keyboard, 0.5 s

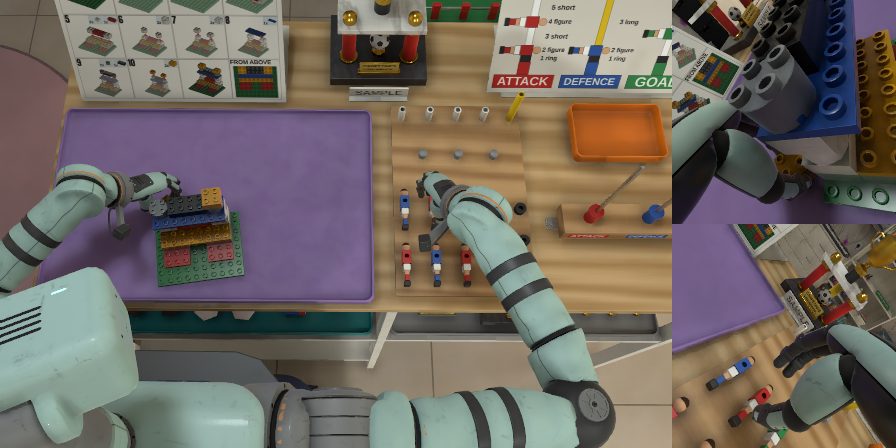R 168 1026 413, 0 100 0, -29 0 96, 39, tips 13 13 104, 20 65 105, 5 65 105. L -319 1123 455, 9 99 -8, -69 0 -73, 27, tips 13 -19 104, 20 -59 105, 5 -58 105. Base. Camera 1949, 0 94 35, 100 0 0

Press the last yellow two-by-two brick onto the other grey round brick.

L> a5 r57 w12 q1 x15 thumb 0 1 1 index 0 1 1
